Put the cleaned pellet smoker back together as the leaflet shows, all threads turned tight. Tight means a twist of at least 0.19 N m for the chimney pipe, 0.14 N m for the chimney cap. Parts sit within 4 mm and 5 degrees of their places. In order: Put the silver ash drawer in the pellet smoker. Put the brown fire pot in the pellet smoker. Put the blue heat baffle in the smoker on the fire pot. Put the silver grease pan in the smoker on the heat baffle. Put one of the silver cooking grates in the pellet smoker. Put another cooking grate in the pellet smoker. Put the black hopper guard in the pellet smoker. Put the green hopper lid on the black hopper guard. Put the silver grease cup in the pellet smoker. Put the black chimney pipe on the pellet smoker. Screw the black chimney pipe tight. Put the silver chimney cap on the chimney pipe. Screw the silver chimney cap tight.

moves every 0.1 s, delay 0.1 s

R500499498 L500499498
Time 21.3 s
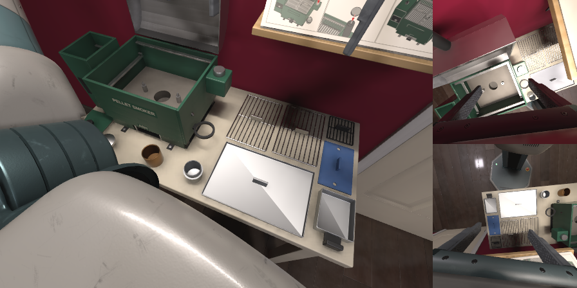C557 R560541309500600500421500561128e621489252 L483554388500600500579500439128e405502358 E537557

B498502500
B492506501
B483513502
B474520504
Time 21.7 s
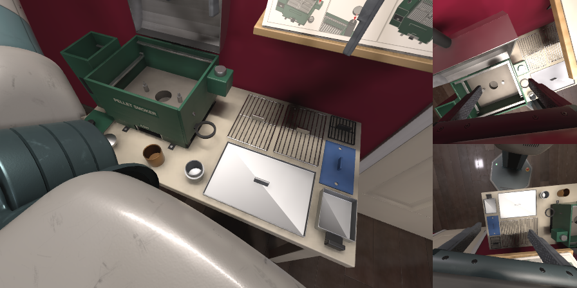C557 R560541309500600500421500561128e621489252 L483555388500600500579500439128e405502358 E537557

B467526505
B460531506
B454535506
B450539506
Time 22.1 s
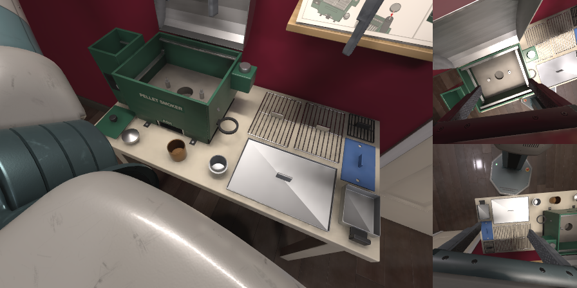C557 R560541308500600500421500561128e624489252 L483554387500600500579500439128e408502359 E537557

B447541507
B445543508
L500499499 B444543508
B445542508
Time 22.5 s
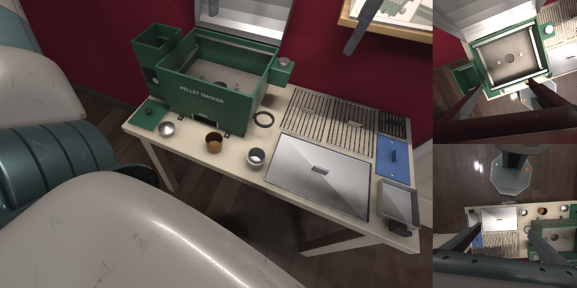C557 R560541309500600500421500561128e625489252 L483554388500600500580500439128e409502359 E537557

B448540507
B452537507
R502500499 B457534506
B462529505
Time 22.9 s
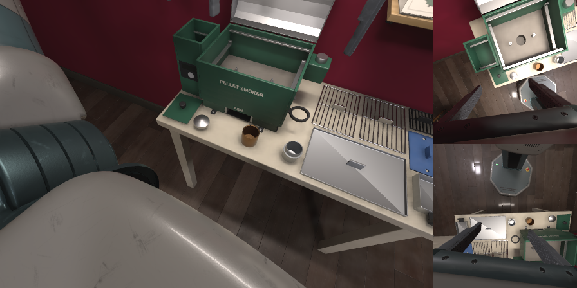C557 R560541309500600500421500561128e625489252 L484554388500600500579500439128e409502359 E537557

B469524504
B477518503
B486511502
hold
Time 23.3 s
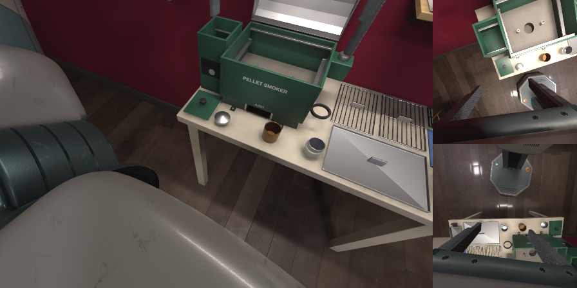C557 R561541309500600500421500561128e623489252 L484554388500600500579500439128e407502358 E537557

hold
hold
hold
hold
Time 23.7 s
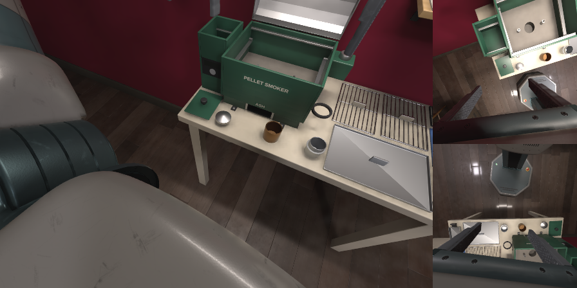C557 R561541309500600500421500561128e621489252 L484555388500600500579500439128e405502358 E537557

hold
hold
hold
hold
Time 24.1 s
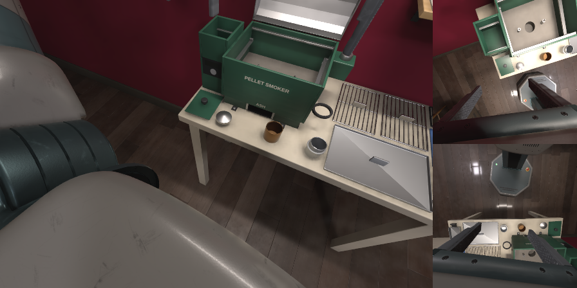C557 R560541309500600500421500561128e621489252 L484555388500600500579500439128e405502358 E537557

hold
hold
E498498
E483481
E458453
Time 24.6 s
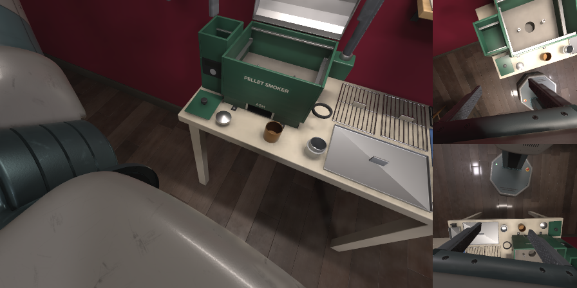C557 R560541309500600500421500561128e621489252 L483555388500600500580500439128e405502358 E537557

E433425
E421411
E429420
E453447
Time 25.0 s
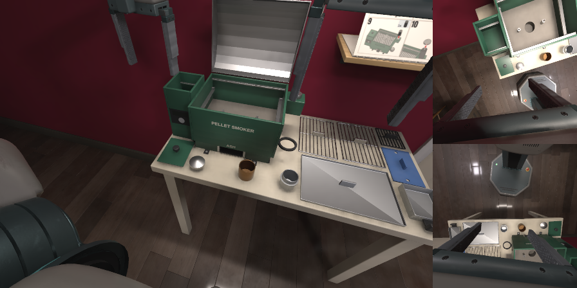C543 R542545317500600500409500542128e615493275 L451559378500600500591500458128e380506331 E524543

hold
hold
hold
hold
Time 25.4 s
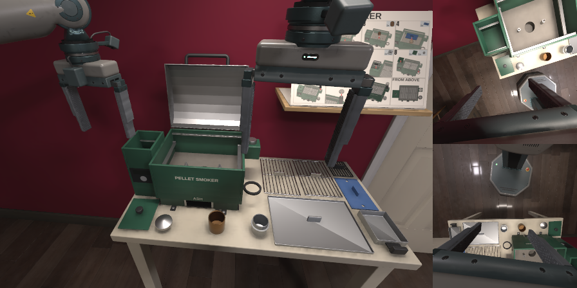C532 R528549321500600500404500527128e606497291 L428562366500600500596500473128e366510310 E515532

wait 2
R513509499501506500460 L511508497500500500460
R526520500502514500460 L522518496500499500460
R541532501504523500460 L536531494500498500463
R550539502505530501474 L546539493500497500500
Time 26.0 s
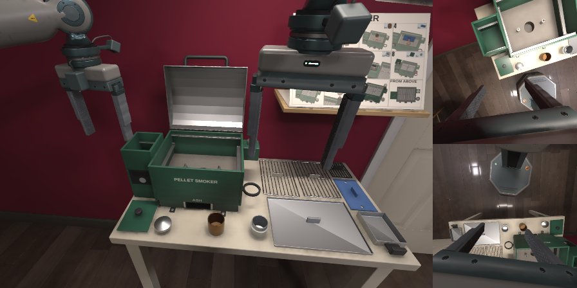C532 R531551321500600501405500532095e609498290 L430565366500600500596500473092e367510310 E515532

R553541502506534501500e546517474 L551544492500497500500e522507529
R552540502506536502500e544516472 L553546492500497500500
R549538502506537502500e540516472 L553547492500496500500
R546536502507537503500e537517472 L553547492500496499500
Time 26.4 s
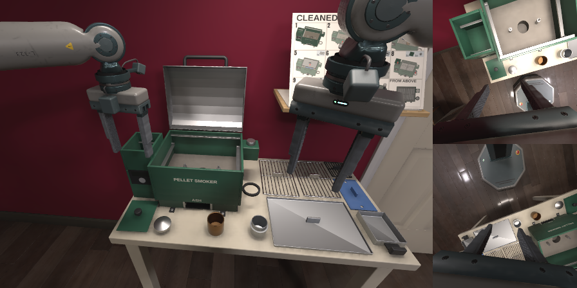C532 R546564322500600506422496562069e622503282 L444578364499600500597501477086e373511318 E515532

R545535501507537503500 L553547492501496499500
R544534501507537504500 L553547492501496499500
R542533501506537504500 L554547491500496499500
R541532502506537505500 L554547492500496499500e548507534
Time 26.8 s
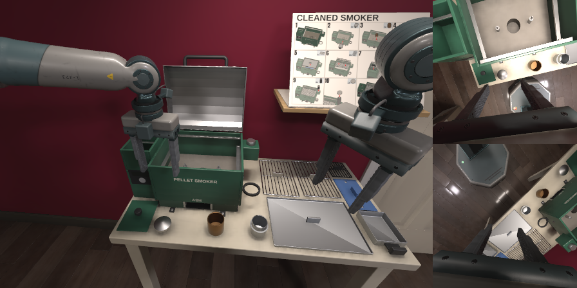C532 R560576323501599513453489588069e634509273 L461593362499600500598501481086e384512328 E515532

R540532502507537506500 L553547492500496499500
R540531502507537506500e527522473 L553547492500496499500
R539530501507536507500e526523472 L552547492500496499500
R538530502507536508500e524524472 L551545492500496499500
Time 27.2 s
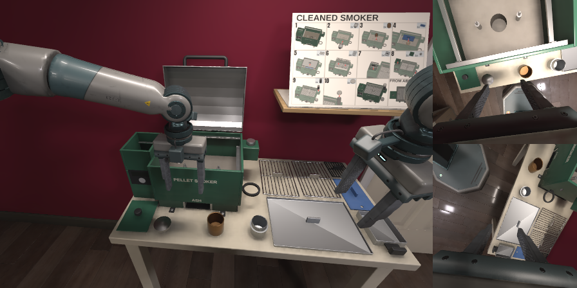C532 R573586324502598520493480598069e643516265 L478609359499600500599500486086e400514338 E515532

R538530502507536508500 L546541493
R539531502507536509500 L540535494501498500500
R539530502507536509500 L531527495
R539531502507536510500 L522519496501499499500
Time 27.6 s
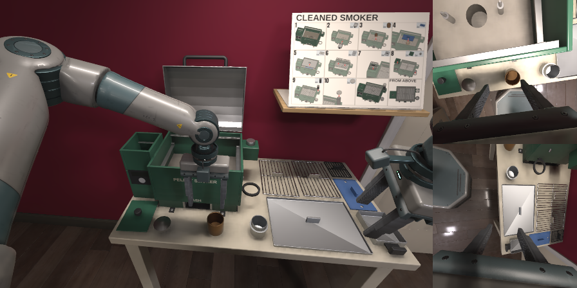C532 R585596325502596526533474591069e651524255 L493622357499600499599500489086e416519346 E515532

R539531502507536510500 L513511497
R539532502507535511500
R541532502508535511500e515529467
R542532502508535512500 L499499499500500500500
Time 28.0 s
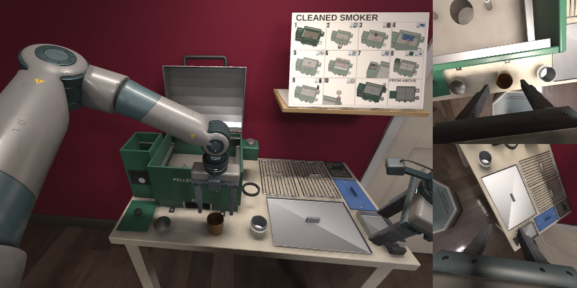C532 R598607326503595532568474569069e657534245 L498628356500600500600500490086e422522349 E515532

R544534502508535513500 L499499499
R545535502508534513500
R548538502507534514500
R549539502507533514500
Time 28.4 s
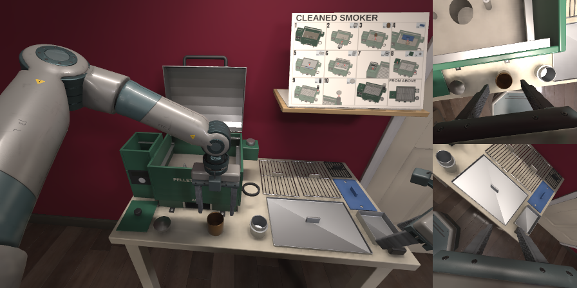C532 R612617327503592539592482535069e661544234 L499628356500600500600500490086e422522349 E515532

R548538502507530513500
R544535502506525511500
R535527501505519508500
R526519501504513506500
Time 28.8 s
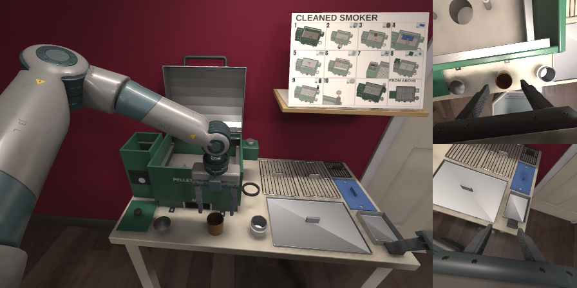C532 R627630327504590544600495502069e663552224 L499628356500600500600500490086e422522349 E515532

R515511500502508503500
hold
hold
hold
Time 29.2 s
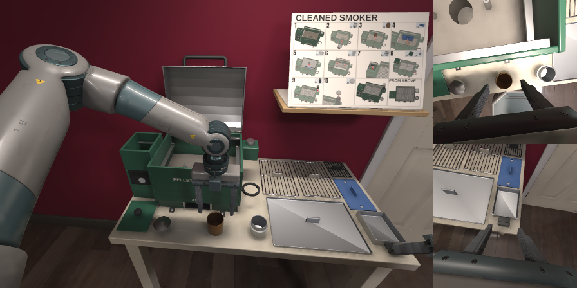C532 R634635328505588547599500490069e663555220 L498628356500600500600500490086e422522349 E515532

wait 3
R498497499 L498499499
hold
R498497499 L498498499
R498498499
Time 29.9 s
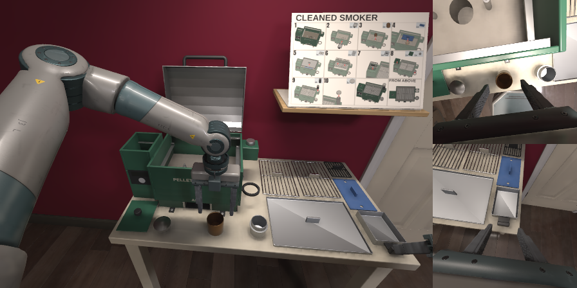C532 R634635328505588547599500490069e663555220 L498628356500600500599500490086e422522349 E515532

hold
hold
R496505505e500497509 L499508500
R494511511e499498519 L498517501
R495520516e498501525 L498528501e507515506
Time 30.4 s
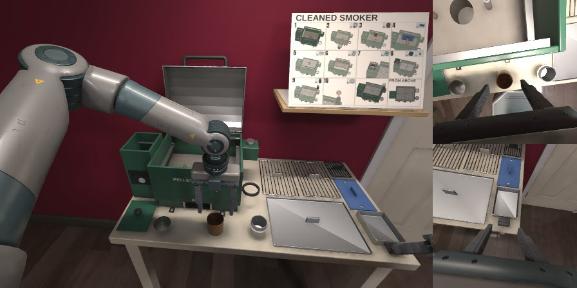C532 R634635328505588547599500490069e663555221 L498628356500600500599500490086e422522349 E515532

R497526518e498503527 L498534501
R499527515 L498532500
R500523512 L499526499
R500514507 L499516499
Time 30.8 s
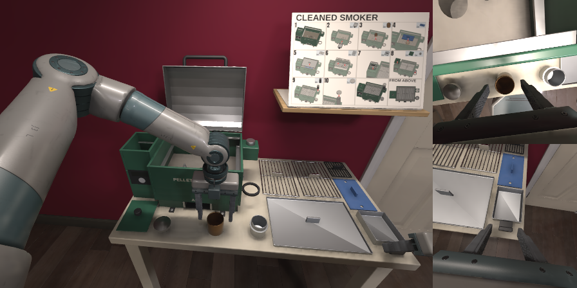C532 R633643333505589546599500490069e663555228 L498637357500600500600500490086e424527351 E515532

R499506503501500500500 L499508499
hold
hold
hold
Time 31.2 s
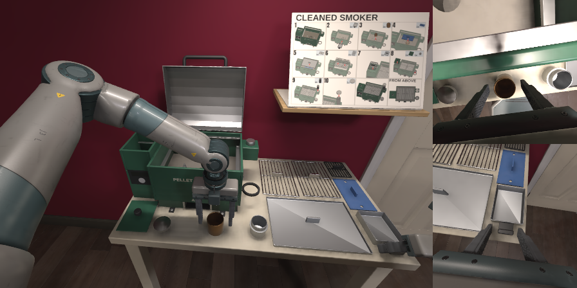C532 R633647335505588547599500490069e662556231 L498641357500600500599500490086e425530352 E515532

R499499499500500500460 L499499500500500500460
R499499499500500500460 L499499500500500500460
R500499499500500500460 L499499499500500500460
R500499499500500500490 L499499499500500499460
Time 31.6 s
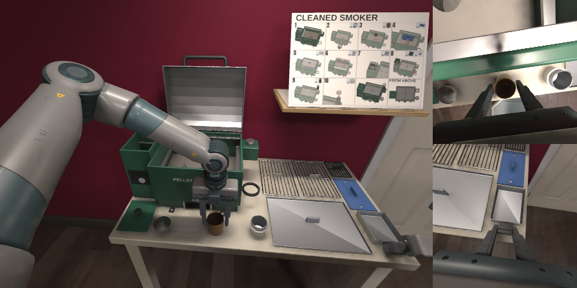C532 R633647335505588547599500490040e662556231 L498641357500600500600500490055e425530352 E515532

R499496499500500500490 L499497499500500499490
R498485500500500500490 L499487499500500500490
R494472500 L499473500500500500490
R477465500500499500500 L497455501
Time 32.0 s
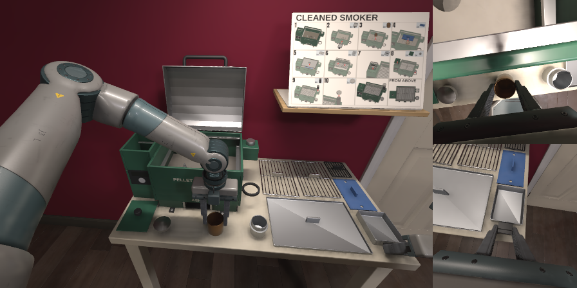C532 R633646335504588547599501490040e662556230 L498641357500600500600500490055e424530351 E515532

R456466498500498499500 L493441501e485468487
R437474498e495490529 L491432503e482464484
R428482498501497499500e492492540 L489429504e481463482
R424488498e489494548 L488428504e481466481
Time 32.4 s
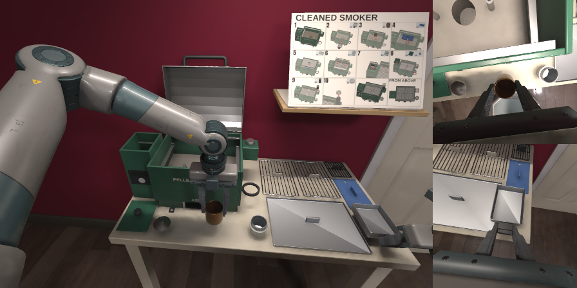C532 R622636335504588547600500491040e662553234 L497625357500600500600500490055e420521348 E515532

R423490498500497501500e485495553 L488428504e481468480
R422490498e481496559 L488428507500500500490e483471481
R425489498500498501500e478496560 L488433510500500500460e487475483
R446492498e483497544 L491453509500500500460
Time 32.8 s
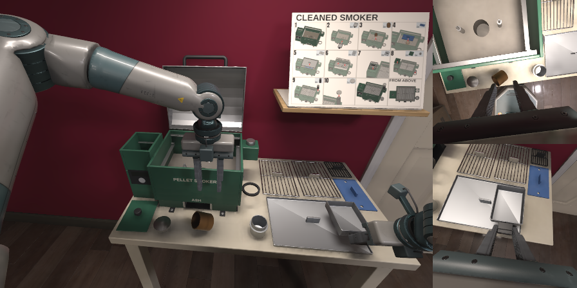C532 R599633335503588547600500493040e658551249 L493602359500600500600500490040e413510342 E515532

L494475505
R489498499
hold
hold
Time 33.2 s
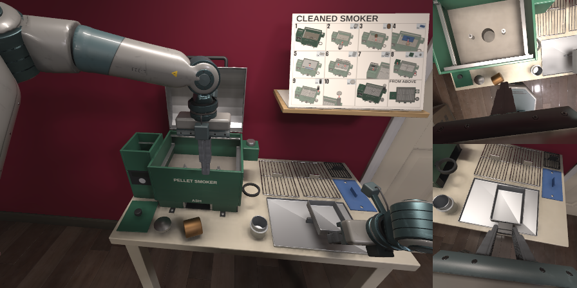C532 R586632334503588547600500494040e654551260 L492592362501600500600499490000e411506338 E515532

hold
L494509496502505496540
L488520494504511492540
L482531491507518487540
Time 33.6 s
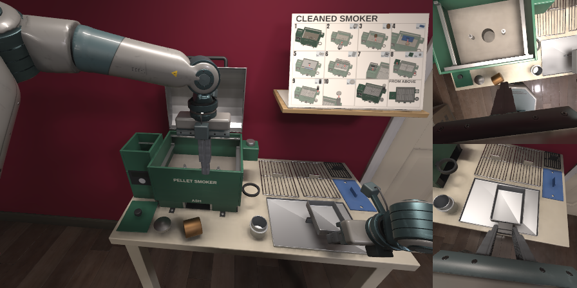C532 R585632335502588547600501494040e654551260 L491592362501600500599499489000e410506338 E515532

L479535490509523484540
L480535490511525482540e436542486
L482534489513526482516e436544481
L483532490515526482500e439545477
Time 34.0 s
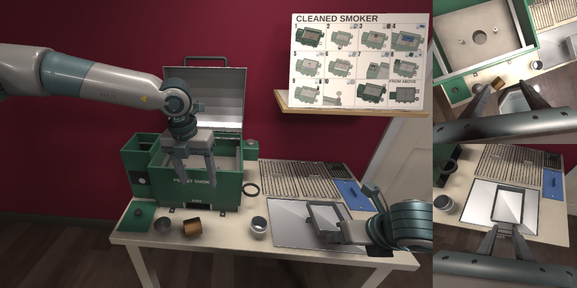C532 R585632335502588547600501494040e654551260 L486602359517598507593486467080e393517336 E515532

L484530490516526483500
L484528491518526484500
L484528491519525484500
L485528491521524484500
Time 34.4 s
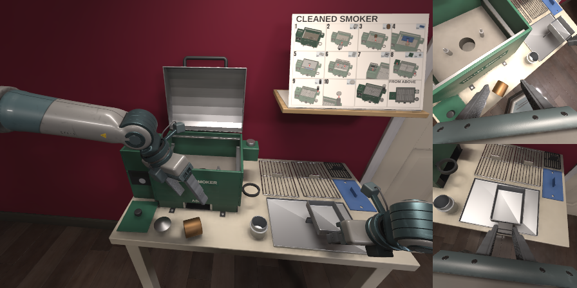C532 R586632335502588547600501494040e654551260 L481611357536592514579478443086e374531328 E515532

L484527490522523485500
L483527490524521486500
L483527490525520486500
L482529490526519487500
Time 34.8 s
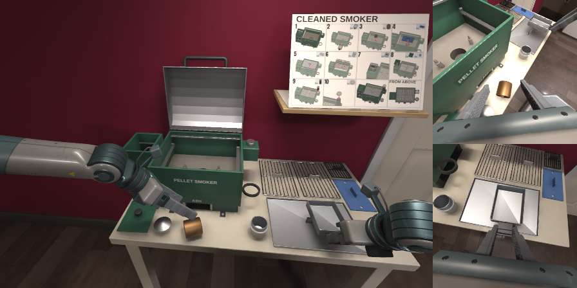C532 R586632335502588547600500494040e654551260 L476622354558578522554483417086e358546316 E515532

R500499499 L481530489526518487500
L480529490524515489500
L481527490521513491500
L484522491517509493500
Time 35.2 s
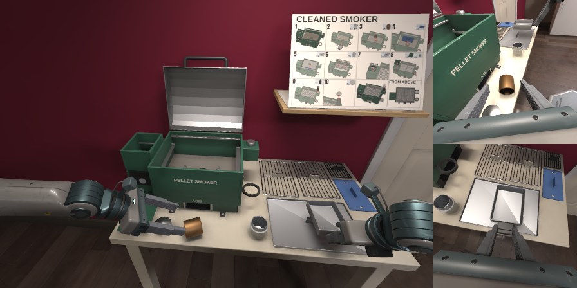C532 R586632335502588547600500494040e654551261 L471630352572564528536499407086e348557302 E515532

L488517492512507495500
L492511494507504497500
hold
hold
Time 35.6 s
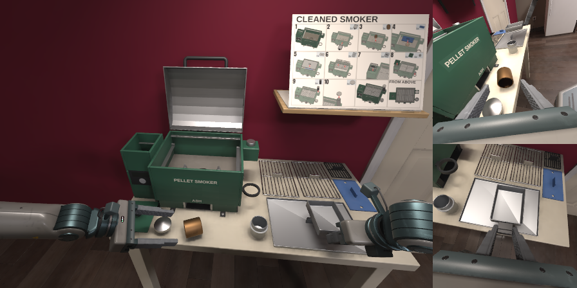C532 R586632335502588547600500494040e654551261 L465638349580552530527515405086e345560297 E515532

hold
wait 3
L502499499
hold
L502499499
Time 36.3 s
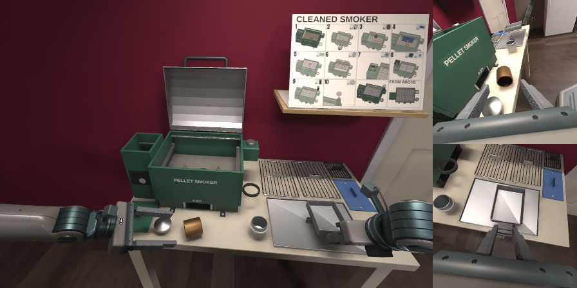C532 R586632335502589547600500494040e654551261 L465638349580551530526516405086e345560297 E515532

hold
hold
hold
L504501500
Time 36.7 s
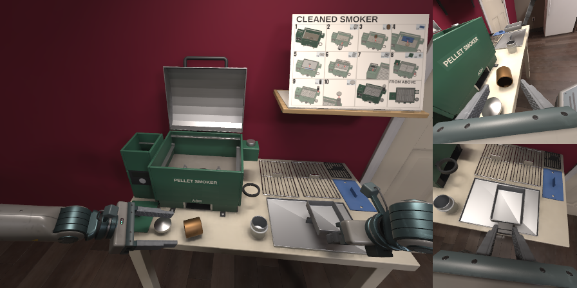C532 R586632335502588547600500494040e654551261 L465638349580551530526515405086e345561297 E515532

L506503501500499500500
L509506502500498500500
L509506503
L510506504501497500500
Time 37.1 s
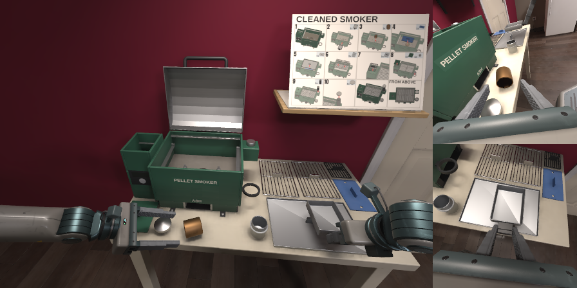C532 R586632335502589546600500494040e654551261 L467640350580551531527515405086e346563297 E515532

L509506504
L510506504501497500500
L513508505
L519511507
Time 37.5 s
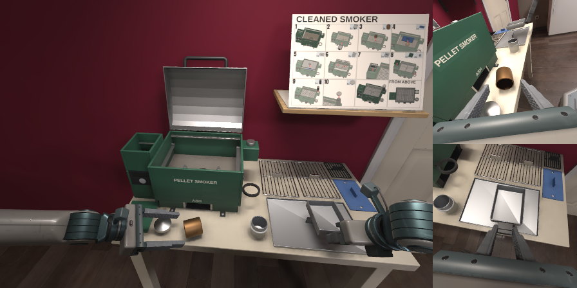C532 R586632335502588547600500494040e654551261 L470642351579551533529516406086e347569298 E515532

L520512507
L515508505
hold
hold
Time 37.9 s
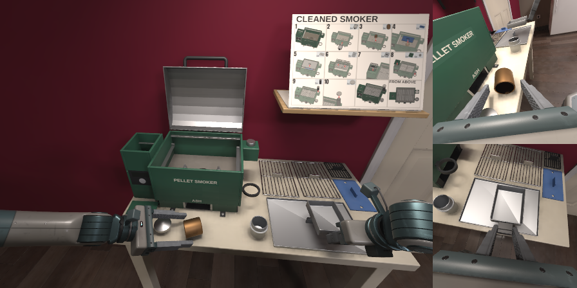C532 R586632335502589546600500494040e654551260 L476646353579551534530516406086e350575302 E515532

hold
hold
L500499499500500500460
L500499499500500500460
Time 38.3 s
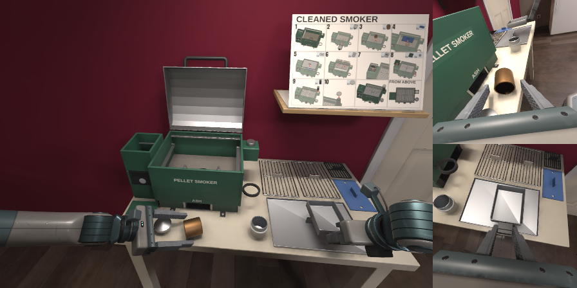C532 R586632335502588547600500494040e654551261 L476646353579551534530516406086e350576303 E515532

L500499499500500500460
L500499499500500500490
R500497499 L500497499500500500490
R500486499 L500486499500500500490
R497476499 L501471499
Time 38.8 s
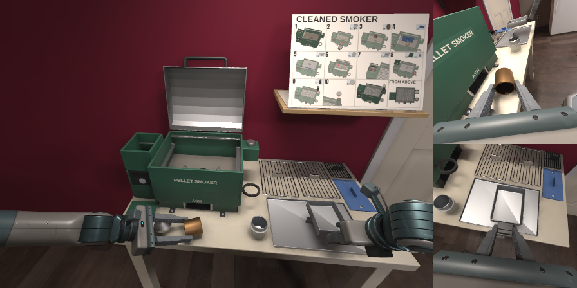C532 R586632335502589546600500494040e654551261 L476646353579551534530516406055e350576303 E515532

R482472499 L501452500
R464478499500499500500e481486533 L502439501
R446488499501498500500e471490550 L503431503
R438497498e463496559 L503428505
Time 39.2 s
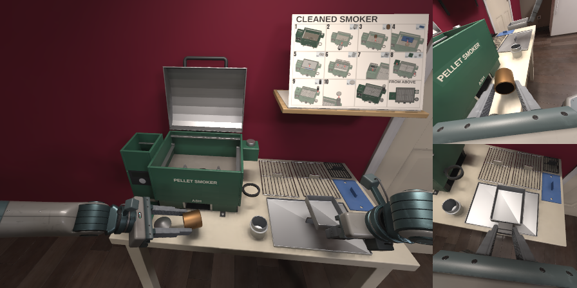C532 R581625335502588547600501494040e652548264 L476634354579552534530516406055e349568303 E515532

R443502497501498500500e464501554 L503437505500500499500
R453502495 L504448504499500499500
R463501495500498501500 L503459505499499498500e500483502
R468501496 L504465505498499498500
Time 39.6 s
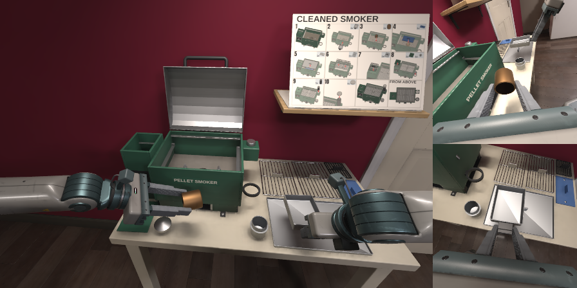C532 R564625334502588547600500496040e642547281 L477614356578552534530516406055e348560301 E515532

R466501495 L503464507496497498500
R455500494501499500500e461502539 L504457513488493497500e506473510
R443499492501498500500e448501548 L505451519480488494500e511471514
R434498491e438501552 L506451525473483493500e513471520
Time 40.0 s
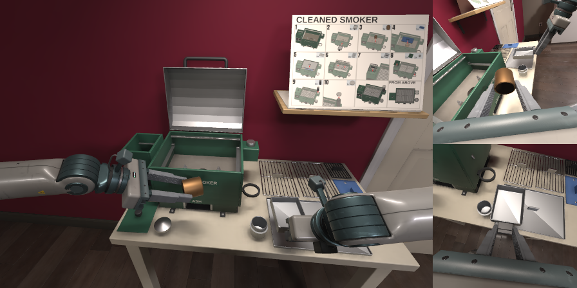C532 R552626333501589546600501497040e633548291 L478603358578552534533511406055e348556302 E515532

R431499491500498500500e432503550 L506455529469480492500e516473523
R430501492500497500500e430507546 L506470528469480492500
R430505494e428509541 L506480528470479492500
R430510496501497501500e426513535 L505488528470479492500
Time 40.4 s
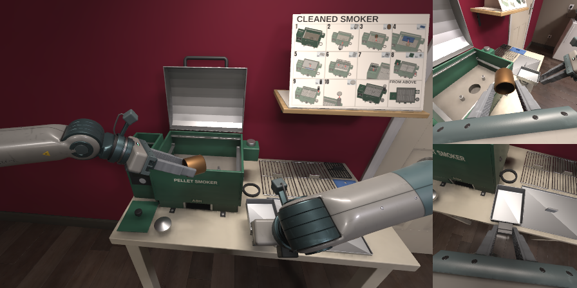C532 R531626331500589547600500499040e613548307 L480590367576557532550480416055e352547308 E515532

R431515497e428518531 L505494528471479493500
R433521499501498501500e432522525 L505498527471478493500
R436526502501498501500e433527519 L505502526472478494500
R440532505e438530514 L504506525472477494500
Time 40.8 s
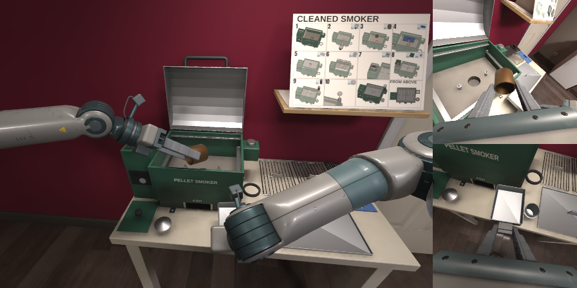C532 R509631331499588547600500502040e590553318 L481588376574561529564451441055e358543314 E515532

R443532508501498501500e445528510 L504507524472477494500
R450528511 L504508523472476494500
R459524512 L504509521472476494500
R470517512 L503510520473476495500
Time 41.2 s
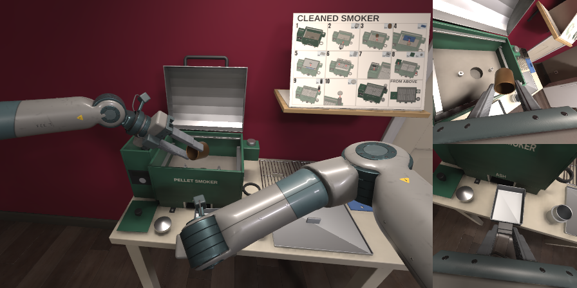C532 R491640333498588547600500503040e571561322 L483590384570566527571433477055e364540320 E515532

R480511509 L503511518473476495500
R489505506 L503512517474475495500e518492516
L503512515474474496500
L503512514474474496500
